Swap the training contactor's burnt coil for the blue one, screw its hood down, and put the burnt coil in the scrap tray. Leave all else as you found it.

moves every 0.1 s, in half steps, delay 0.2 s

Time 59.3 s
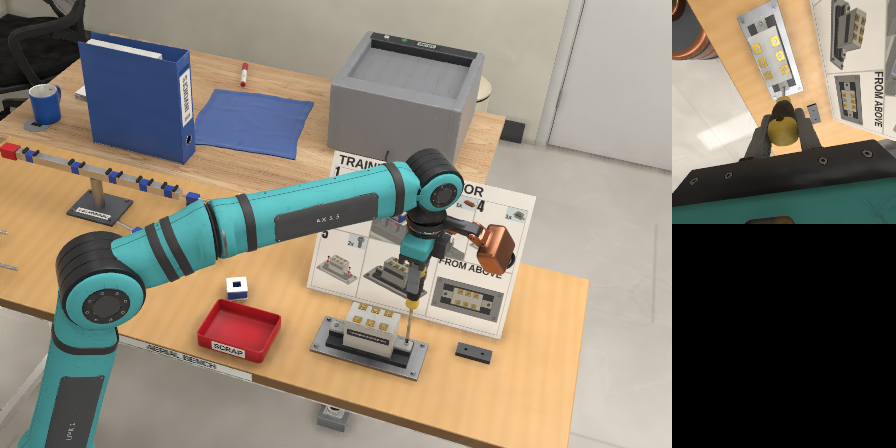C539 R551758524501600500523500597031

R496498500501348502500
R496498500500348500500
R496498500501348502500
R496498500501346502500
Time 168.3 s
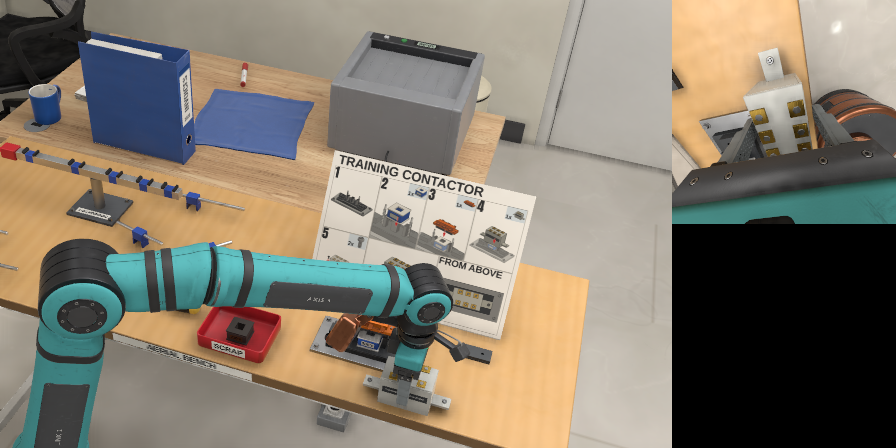C539 R550800499500600500469500405076

hold
R498498501500500500460
R498498501500500500460
R497498499500500500460
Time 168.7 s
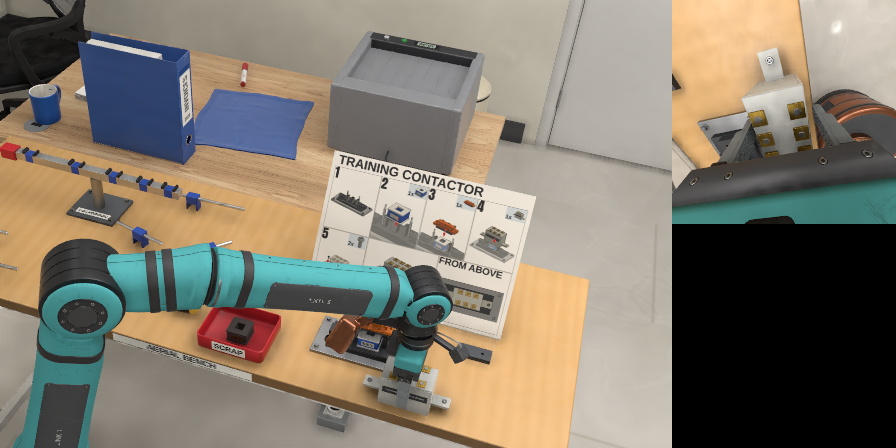C539 R550801499500600500469500405066

R497498499500500500490
R497498499500500500490
R497498499500500500490
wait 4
R497476499
R498452501
R494416507
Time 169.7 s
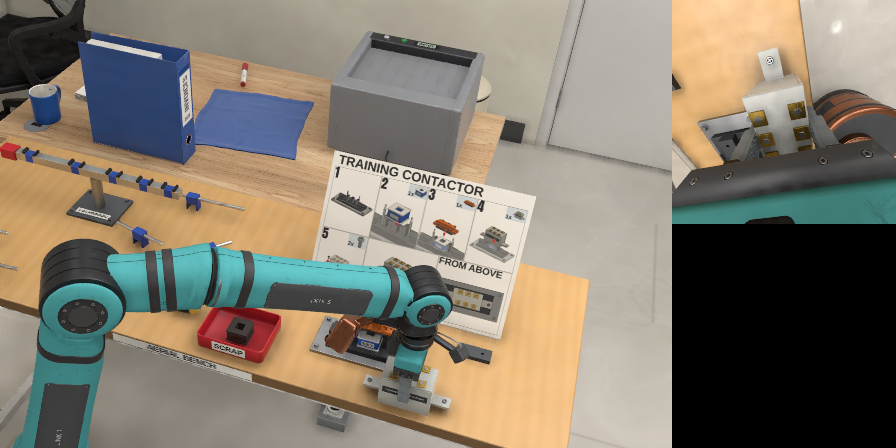C539 R550801499500600500469500405056

R487388520
R473374545
R459370570
R445378595
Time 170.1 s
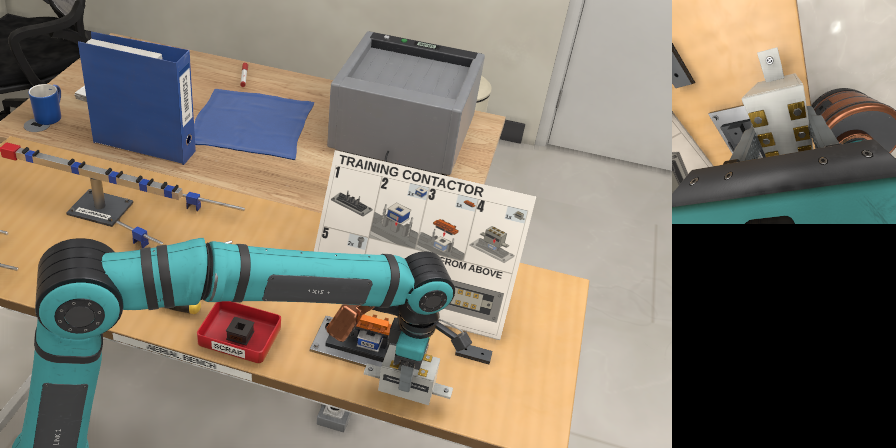C539 R550789501500600500469500405056

R435392612
R431428618
R436468614502500499500
R450516585
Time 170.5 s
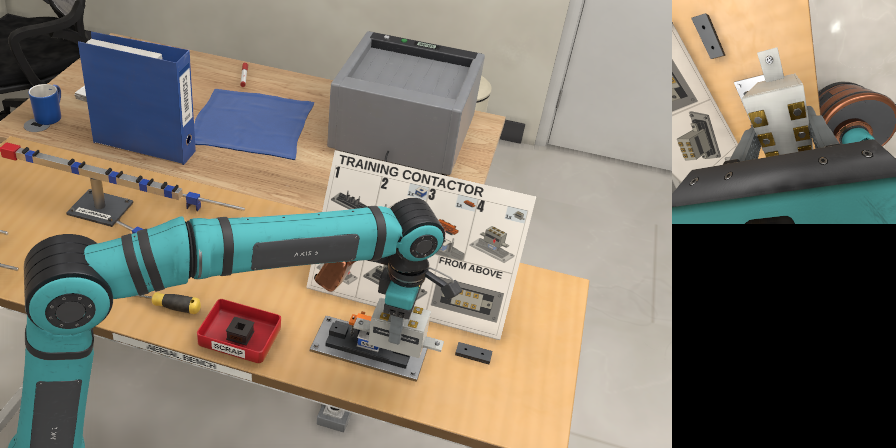C539 R542771516500600499469499405056

R468548554
R484556524
R493548509
R496528501
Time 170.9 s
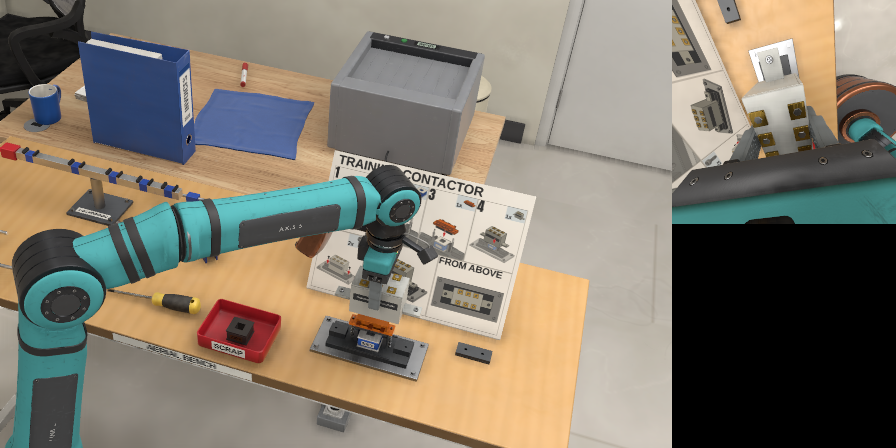C539 R535773529500600500469500405056

R496512500
hold
hold
hold
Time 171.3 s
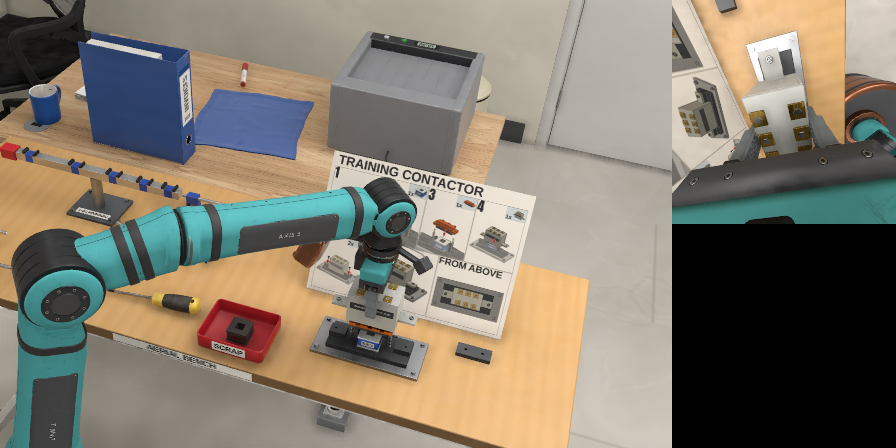C539 R534778529500600500469500405056

R497512499
R497526499
R497544499
R497552499
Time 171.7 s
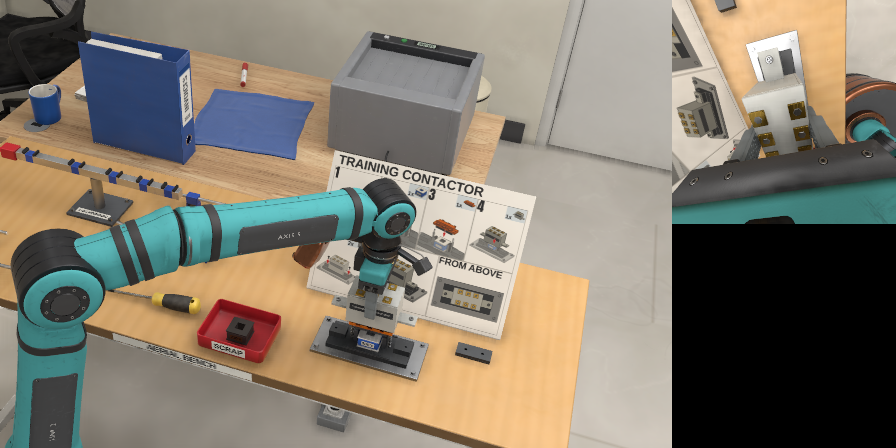C539 R534780529500600500469500405056

R497558499
R497558499
R497552499
R497544499
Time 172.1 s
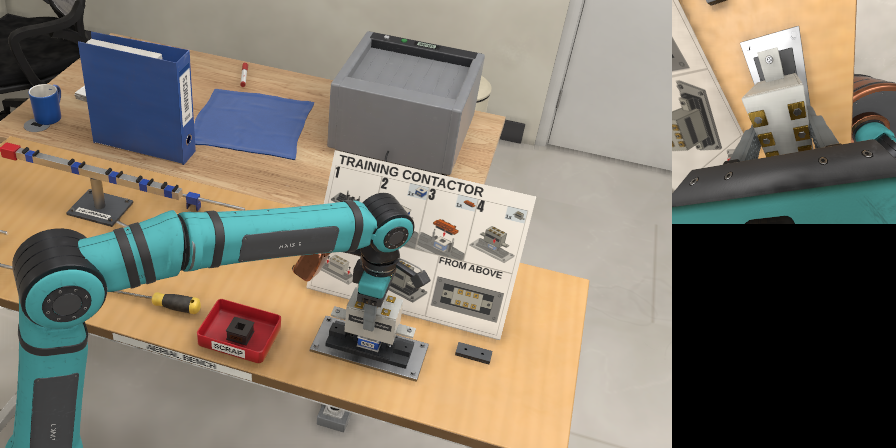C539 R534789529500600500469500405056

R497532499
R497522499
R497512499
hold
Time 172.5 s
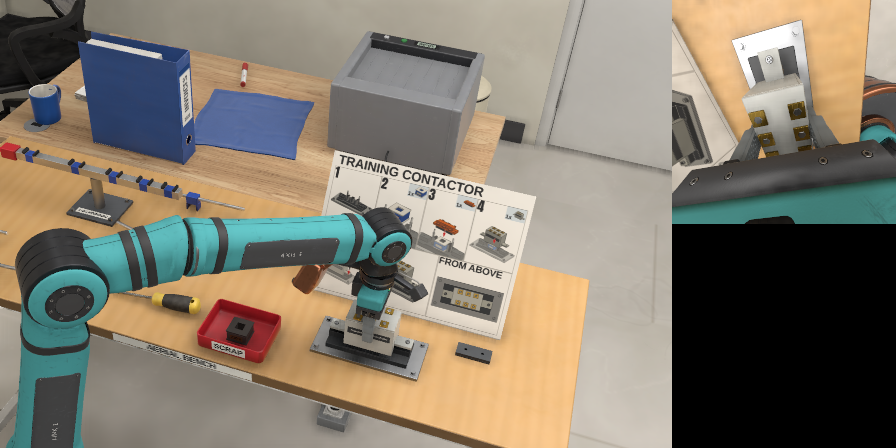C539 R534795529500600500469500405056

hold
hold
R498500501500500500514
R498500501500500500511
hold
